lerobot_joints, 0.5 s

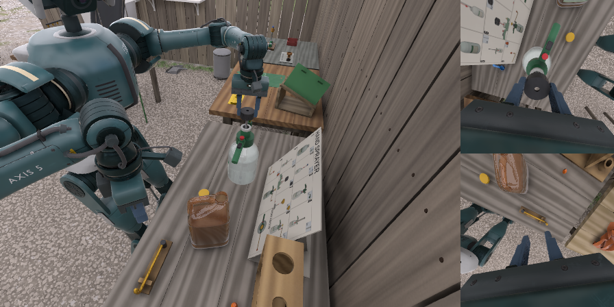R joints 105 76 -88 119 102 -103 5, 360 -333 338, -1 0 -100, 64 -77 -1, 31. L joints 96 29 -84 88 -85 99 157, 496 114 321, 0 0 -100, -99 -13 0, 46. Torso joints 437. Base. Camera 594 -553 746, -16 72 -68, 97 25 3
{"right_j1.pos": 104.7, "right_j2.pos": 76.0, "right_j3.pos": -87.7, "right_j4.pos": 119.4, "right_j5.pos": 101.9, "right_j6.pos": -102.8, "right_j7.pos": 4.9, "right_grip.pos": 28, "left_j1.pos": 95.8, "left_j2.pos": 28.7, "left_j3.pos": -84.4, "left_j4.pos": 87.8, "left_j5.pos": -85.0, "left_j6.pos": 98.5, "left_j7.pos": 157.0, "left_grip.pos": 42, "t1.pos": 437.4, "forward.pos": 0.0, "left.pos": 0.0, "turn_left.pos": 0.0}

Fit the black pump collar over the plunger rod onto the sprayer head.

{"right_j1.pos": 104.7, "right_j2.pos": 76.0, "right_j3.pos": -87.7, "right_j4.pos": 119.4, "right_j5.pos": 101.9, "right_j6.pos": -102.8, "right_j7.pos": 4.9, "right_grip.pos": 28, "left_j1.pos": 94.5, "left_j2.pos": 29.0, "left_j3.pos": -85.0, "left_j4.pos": 88.4, "left_j5.pos": -86.1, "left_j6.pos": 97.2, "left_j7.pos": 157.2, "left_grip.pos": 33, "t1.pos": 437.4, "forward.pos": 0.1, "left.pos": 0.0, "turn_left.pos": 0.0}
